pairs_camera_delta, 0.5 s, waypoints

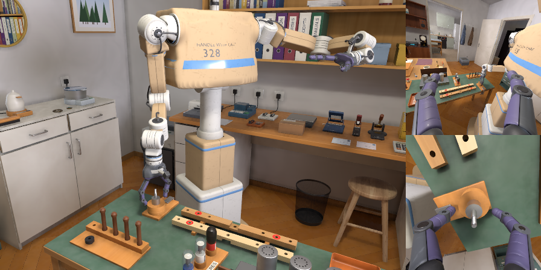R -179 238 1137, -2 94 33, -76 20 -61, 71, tips 0 -43 146, 0 44 146. L 482 -279 1162, -84 23 -49, -54 -48 69, 126, tips 0 75 146, 0 -74 147. Base. Camera 666, 1 -95 -33

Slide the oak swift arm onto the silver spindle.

R: position x=+22 y=-29 z=-23 rotation rx=-2.8 ry=-1.5 rz=-0.9 grip=-2 thumb thumb_x=+0 thumb_y=+0 thumb_z=+0 index index_x=+0 index_y=-2 index_z=+0 | L: position x=+0 y=+0 z=+0 rotation rx=+0.0 ry=+0.0 rz=-0.1 | base forward=+0 left=+0 turn_left=+0.0
